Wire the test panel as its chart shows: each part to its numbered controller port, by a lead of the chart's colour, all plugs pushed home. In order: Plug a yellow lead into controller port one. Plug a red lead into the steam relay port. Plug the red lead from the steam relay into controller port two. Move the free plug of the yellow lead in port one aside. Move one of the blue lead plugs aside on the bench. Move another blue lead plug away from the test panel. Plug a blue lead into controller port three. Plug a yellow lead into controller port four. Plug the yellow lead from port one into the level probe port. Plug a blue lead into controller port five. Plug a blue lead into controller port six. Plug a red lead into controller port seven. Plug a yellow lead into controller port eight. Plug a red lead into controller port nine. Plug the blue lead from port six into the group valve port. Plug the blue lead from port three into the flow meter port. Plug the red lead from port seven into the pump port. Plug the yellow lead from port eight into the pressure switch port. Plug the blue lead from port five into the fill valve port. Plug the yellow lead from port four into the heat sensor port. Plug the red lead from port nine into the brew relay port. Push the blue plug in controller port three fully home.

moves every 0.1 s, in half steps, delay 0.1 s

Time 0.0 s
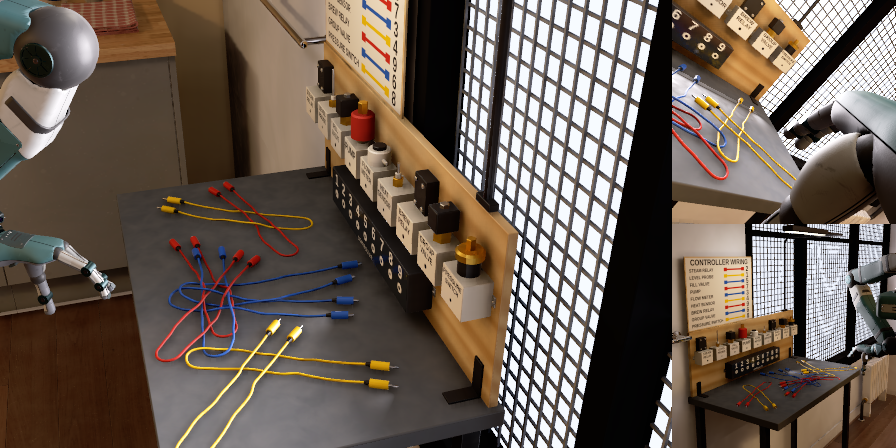C531 R409682498547588493585453477096t515488623i521606624m504606625e420586492

hold
Rm500498500
Ri498500500m500481499
Ri496500500m500456485
Ri495500500m501445462
Rm502459456
Ri498500500m502482469
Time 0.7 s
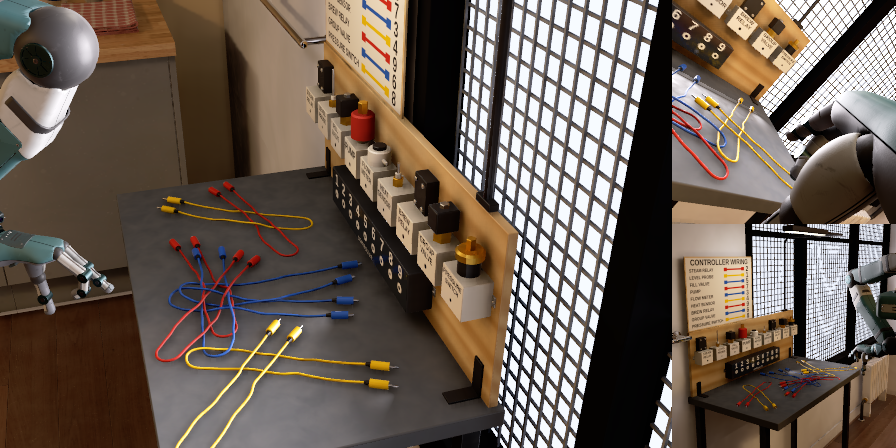C531 R409682498547588493585453477076t515488623i517605624m505553599e421586492

Rm501496487
Rm500499494
Rt500501500i499499500m500500495
R500496497502500506500t500511501i499489501
R502492496504502515500t500514501
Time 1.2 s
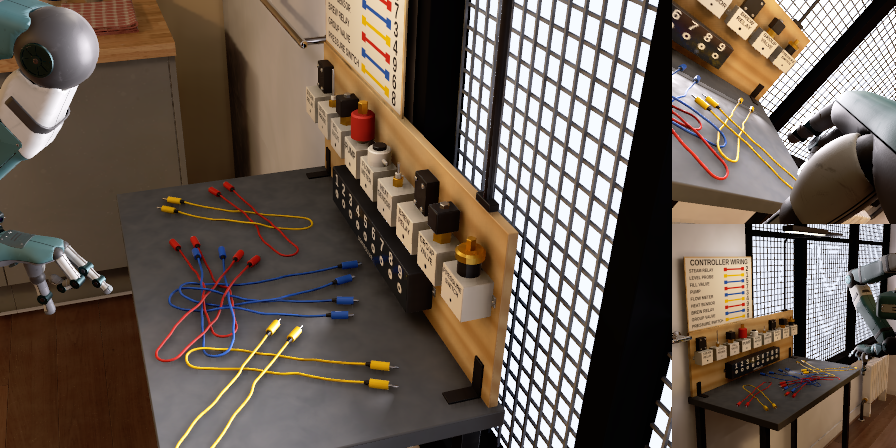C531 R409682498547588493585453477070t515489623i515604624m506544575e421586492

R506486492509504524500t500514499i500486496
R511482491510504531500t500511493i500487489
R515478493511504535500t500513485i501486483
R516476497512502537500t500510485i501489487
R518472503513500538500t501511489i502490493
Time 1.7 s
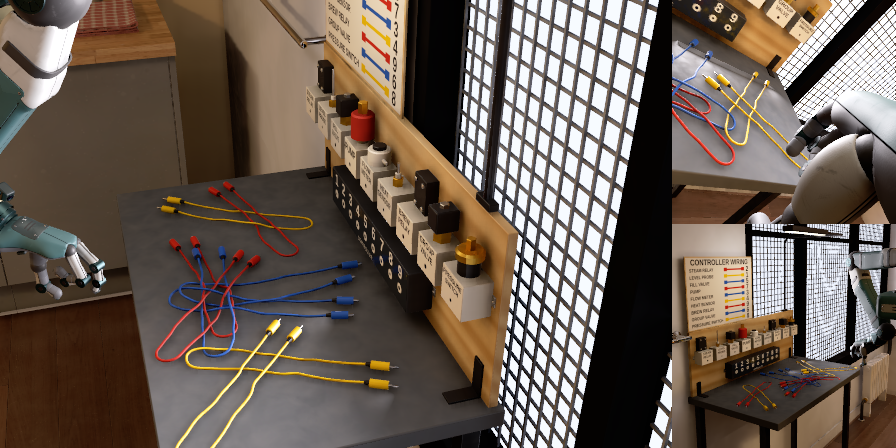C531 R411678497524597499593476472034t516512614i516579611m506544574e422566490

R520468512512496540500t501512495i501490499
R519460520510492538500
R520454530508490538500t501509499i500495500
R517450540506484536500t500500499i500498499
R516446551505480535500t500502498i501492496m500500498
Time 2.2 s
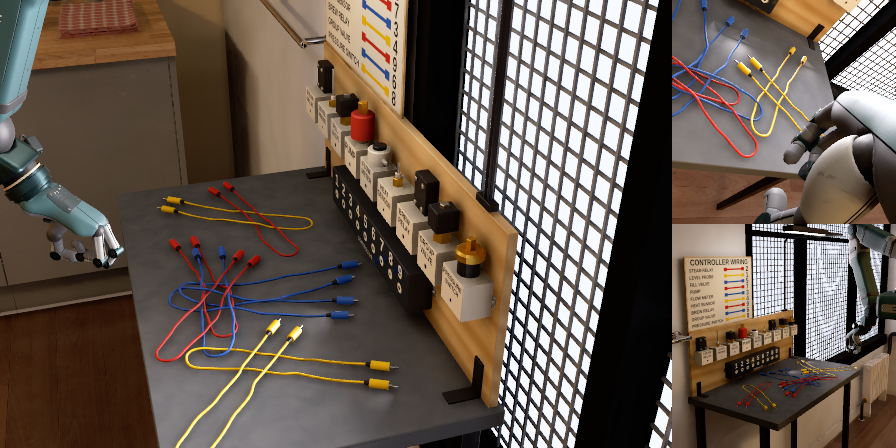C531 R414669502492599508597510476014t517527606i517568608m506544574e416532496

R514442564501474530500t500499500i500498500m500500501
R514442574500470526500t501502501m500500501
R512446584500466518500t500503500i500498500m500500501
R510450590497464513500t501510497i502490496m500500497
R507452597498462507500t500503499i500497499m500500499
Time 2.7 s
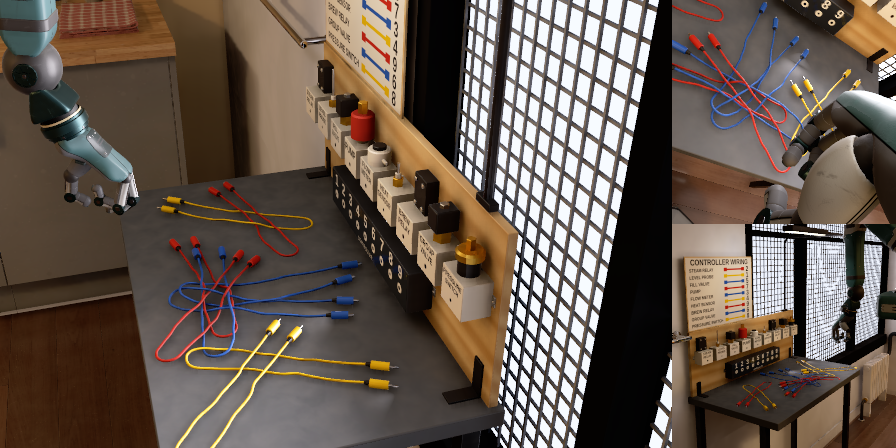C531 R416655519469595502595531500010t517529606i518563607m506543574e402509512

R506456601498460501500t500498501i499504502m500500501
R504456606501460494500t500496502
R501456608503462487500
R498452611506464485500
R495448610506466485500
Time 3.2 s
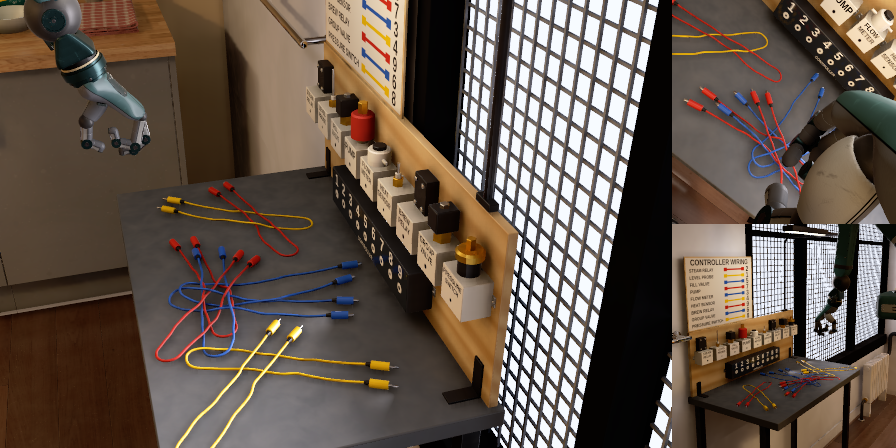C531 R417643542474596491591528532010t517529606i517565608m506543574e389499526

R489448607509468485500
R483448605507470486500
R477456591507472489500
R477470576505476493500
R482484551503484497500
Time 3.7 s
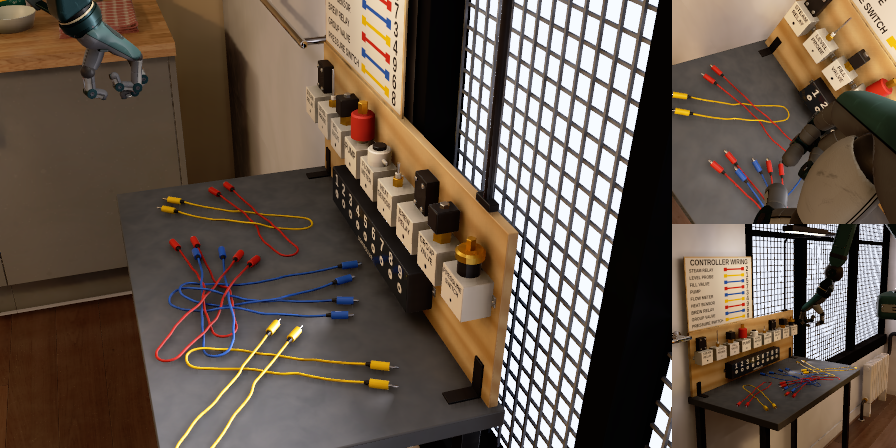C531 R414631566487599491581516556010t518529606i517565608m506543574e374492533

R490494526
hold
hold
hold
hold
R498502501
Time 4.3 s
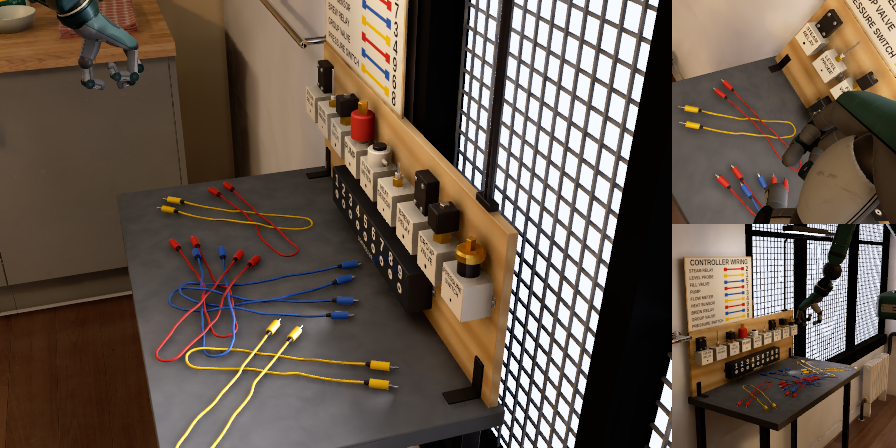C531 R412629570488599491578516560010t518529606i517565608m506543574e371492534

R500506500e500506500
R500516500e500516500
R500528500e499528498
R500538500e500540500
R500548500e504546502
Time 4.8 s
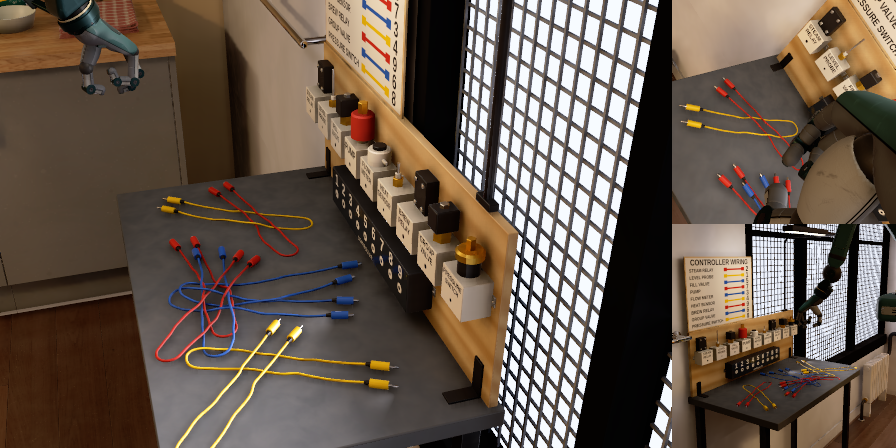C531 R412633571488599491578515560010t518529606i517565608m506543574e372495534

R500556500e511552507
R500552500e507548505
R500544500e501544502
R500542500e500542500
R499540498e499542498
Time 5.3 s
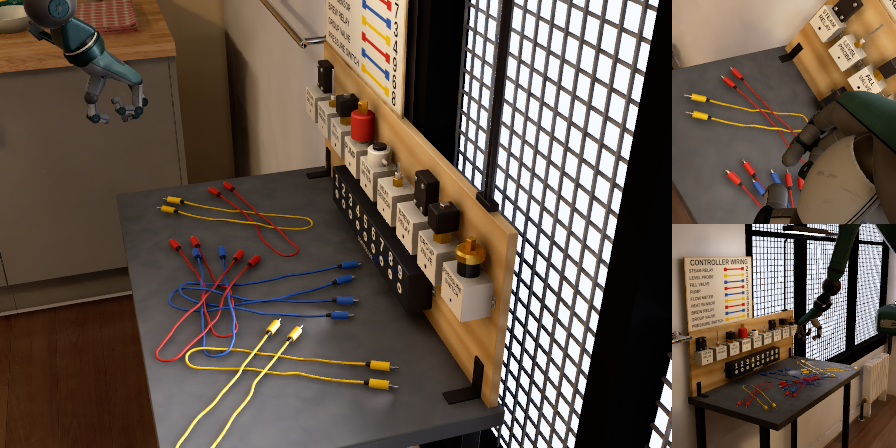C531 R412645571488599491578516560010t518529606i517565608m506543574e373507535

R502542499e499544498
R502544499e500544500
R500544500e500544500
R500542500e500544500
R500540500e499542498
